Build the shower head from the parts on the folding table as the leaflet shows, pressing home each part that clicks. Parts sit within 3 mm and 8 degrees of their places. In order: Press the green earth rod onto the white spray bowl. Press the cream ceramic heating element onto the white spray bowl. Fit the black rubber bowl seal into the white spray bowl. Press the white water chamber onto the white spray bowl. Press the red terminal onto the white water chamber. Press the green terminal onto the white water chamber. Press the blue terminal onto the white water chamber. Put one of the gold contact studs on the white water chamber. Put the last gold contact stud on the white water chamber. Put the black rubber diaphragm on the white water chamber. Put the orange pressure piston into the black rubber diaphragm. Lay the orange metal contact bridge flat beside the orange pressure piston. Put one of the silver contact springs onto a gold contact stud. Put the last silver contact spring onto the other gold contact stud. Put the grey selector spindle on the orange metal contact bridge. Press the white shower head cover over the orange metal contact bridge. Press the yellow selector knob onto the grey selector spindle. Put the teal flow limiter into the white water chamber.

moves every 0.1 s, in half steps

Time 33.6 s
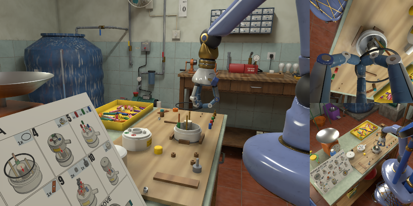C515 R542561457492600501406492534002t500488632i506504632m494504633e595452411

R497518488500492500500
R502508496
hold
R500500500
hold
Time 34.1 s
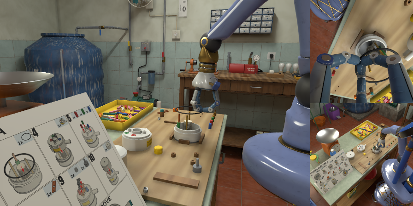C515 R541563456492600501405492530002t500488632i506504632m494504633e593452410

R499504502498500495500
R497510503496500489500
R495514502493500486500
R497516501495500487500
R499528502497500492500
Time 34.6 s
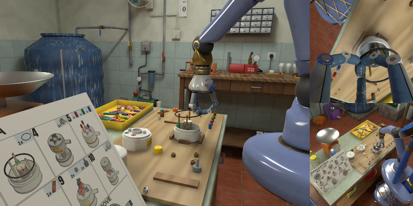C515 R541567456502600497405503530002t500488632i506504632m494504633e584455409

R500540500
R502544501e463518499
R502540501
R500524500
hold
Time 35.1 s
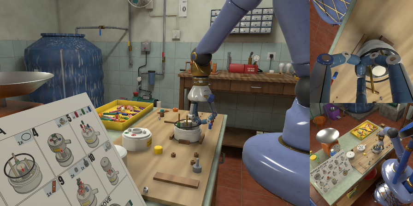C515 R541576456502600497405503530002t500488632i506504632m494504633e576459409

R500500500
R500500500
hold
R500504500
R501508498
R501516498
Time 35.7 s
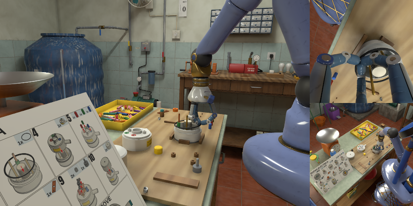C515 R541577456502600497405503530002t500488632i506504632m494504633e575460409

R502520501
R502514501
R500506500
hold
hold
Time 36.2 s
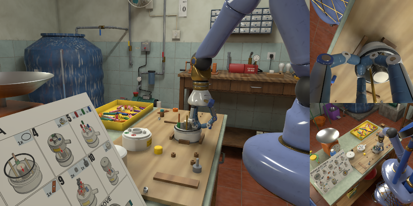C515 R541580456502600497405503530002t500488632i506504632m494504633e573461410

hold
Rt500501499i500499498m501499498
Rt500497500i506503500m495503499
Rt500493501i510505501m490505500
Rt500493501i509505501m491505501
